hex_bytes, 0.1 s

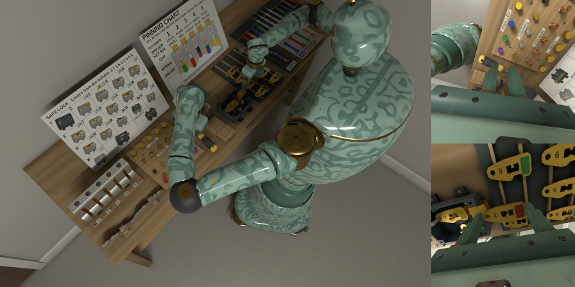R 198 1025 829, 0 100 0, 66 0 75, 79. L -53 903 493, -1 100 0, -87 0 50, 20. Base. Camera 1950, 4 89 45, 100 -4 0

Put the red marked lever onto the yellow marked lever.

7F97037F880C8037EA5D6800800800800800800D19800800800
